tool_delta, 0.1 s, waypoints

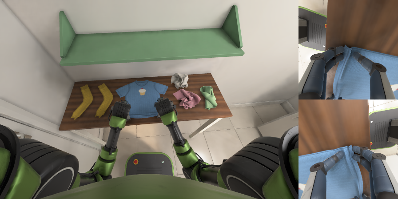R 77 713 329, -1 100 1, -6 1 -100, 20, tips 0 -19 145, 12 18 147, -12 17 147. L -153 713 310, 0 100 0, -22 -1 97, 20, tips 0 19 145, 12 -18 147, -12 -18 147. Base. Camera 1531, 0 85 52, 100 0 0

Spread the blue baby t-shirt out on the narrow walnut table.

R500494502500500500486t500506500i500492500m500493500 L499506502501500500487t500493500i500508500m500508500 B500500500
